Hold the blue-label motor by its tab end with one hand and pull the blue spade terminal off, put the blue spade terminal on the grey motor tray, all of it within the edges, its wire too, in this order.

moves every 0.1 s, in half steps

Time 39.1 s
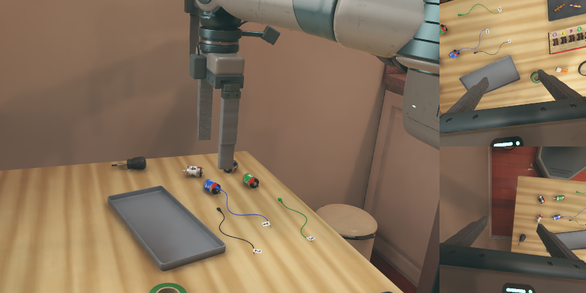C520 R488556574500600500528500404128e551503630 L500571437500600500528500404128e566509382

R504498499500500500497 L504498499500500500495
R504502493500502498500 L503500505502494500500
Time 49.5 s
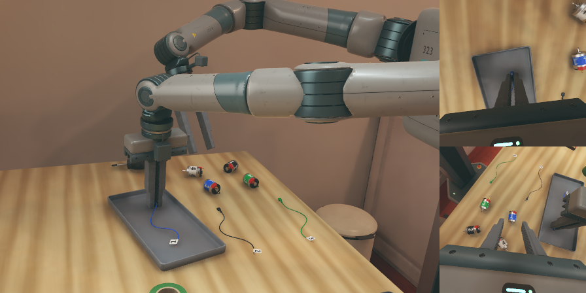C520 R494602516534586462425500433046e526520603 L469624483497600506586500551008e547542443

hold
hold
L508496498
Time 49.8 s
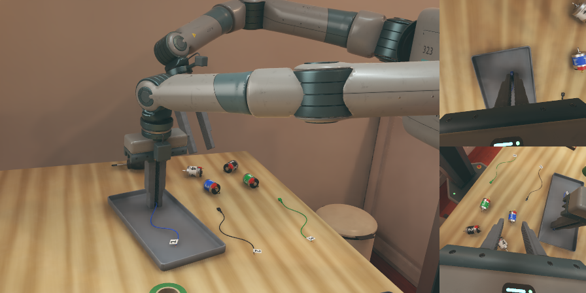C520 R494602516534586462425500433046e526520603 L469624483497600506586500551008e547542443

hold
L506496499
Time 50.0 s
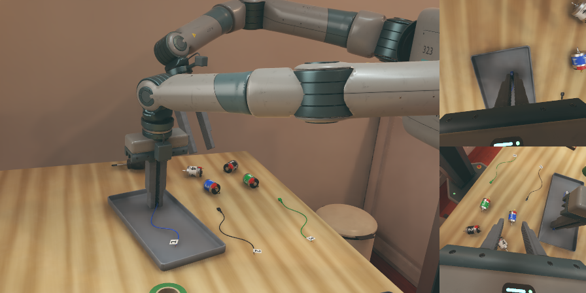C520 R494602516534586462425500433046e526520603 L469624483497600506586500551008e547542442

hold
hold
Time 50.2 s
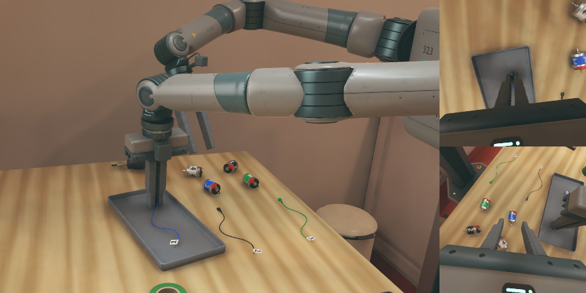C520 R494602516534586462425500433046e526520603 L469624483497600506586500551008e547542442

L504498499500500500512
hold
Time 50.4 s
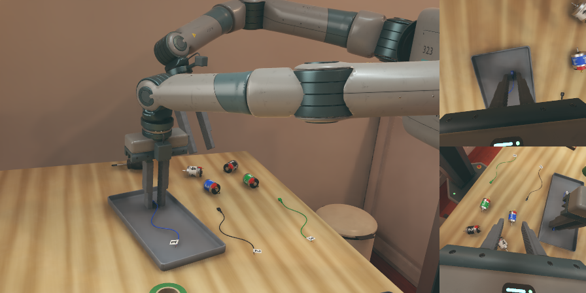C520 R494602516534586462425500433046e526520603 L469624484497600506586500551020e547542442

hold
hold
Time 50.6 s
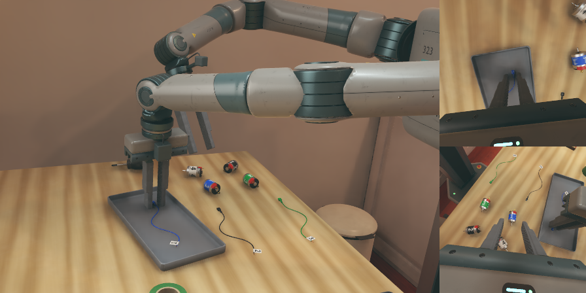C520 R494602516534586462425500433046e526520603 L469624484497600506586500551020e547542442

hold
hold
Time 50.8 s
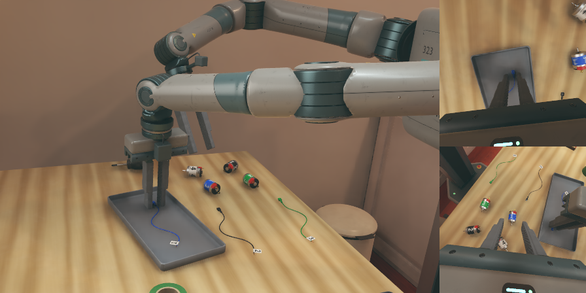C520 R494602516534586462425500433046e526520603 L469624484497600506586500551020e547542442

L506494499
L506484499
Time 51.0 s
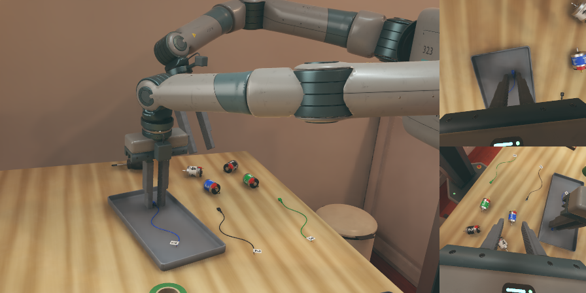C520 R494602516534586462425500433046e526520603 L469623484497600506586500551020e547542442

L505468497
L505450497
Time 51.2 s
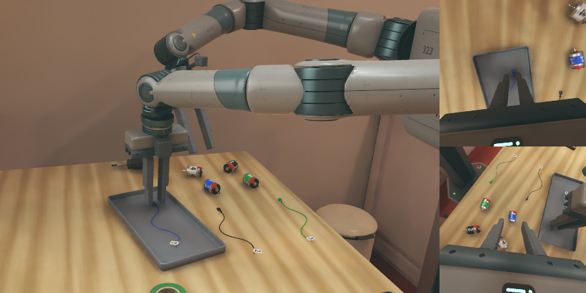C520 R494602516534586462425500433046e526520603 L469621483497600506586500551020e547541441

L505436497
L505426497
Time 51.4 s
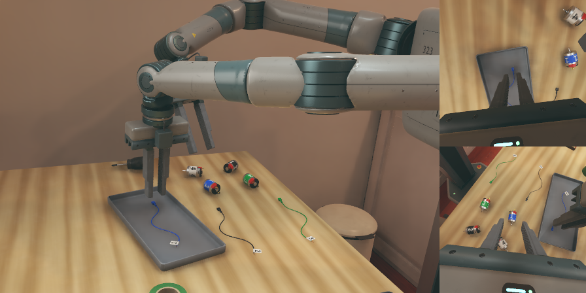C520 R494602516534586462425500433046e526520603 L469615483497600506586500551020e547538440

L505418497
L505416497
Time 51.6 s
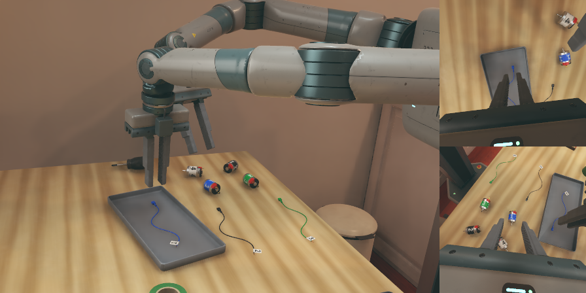C520 R494602516534586462425500433046e526520603 L469608483497600506586500551020e546534438

L505418497
L505432497
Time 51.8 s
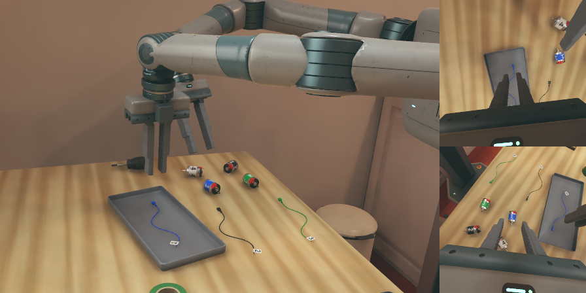C520 R494602516534586462425500433046e526520603 L469601483497600506586500551020e546529438

L505448497
L505470497
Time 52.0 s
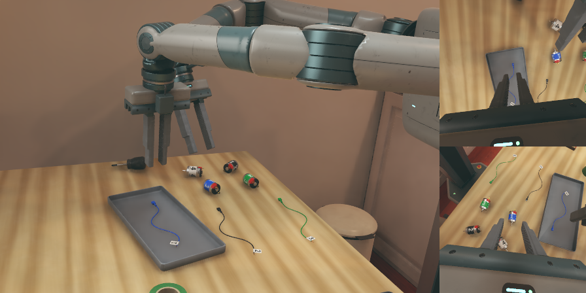C520 R494602516534586462425500433046e526520603 L469597483497600506586500551020e547527437

hold
L504496499
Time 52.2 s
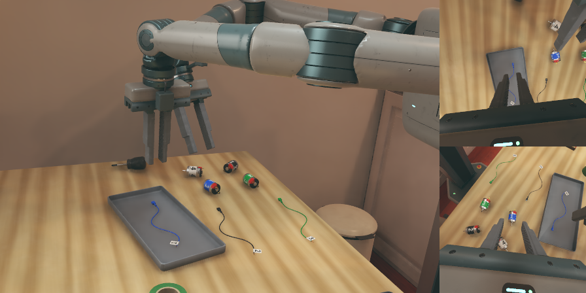C520 R494602516534586462425500433046e526520603 L469596483497600506586500551020e547526437

hold
hold
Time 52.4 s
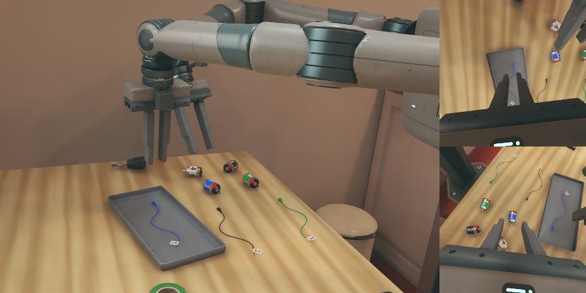C520 R494602516534586462425500433046e526520603 L469596483497600506586500551020e547526437

hold
hold
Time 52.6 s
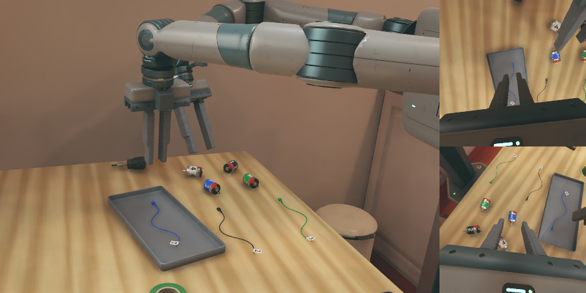C520 R494602516534586462425500433046e526520603 L469596483497600506586500551020e547526438

hold
hold
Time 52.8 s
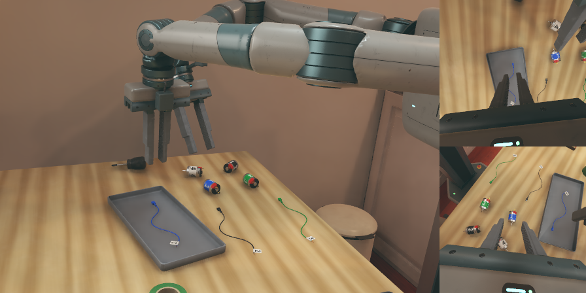C520 R494602516534586462425500433046e526520603 L469596483497600506586500551020e547526438

hold
hold
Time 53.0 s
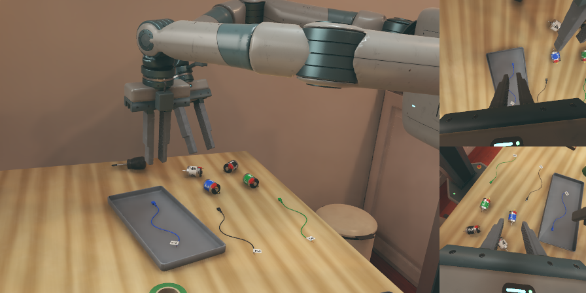C520 R494602516534586462425500433046e526520603 L469596483497600506586500551020e547526438

done
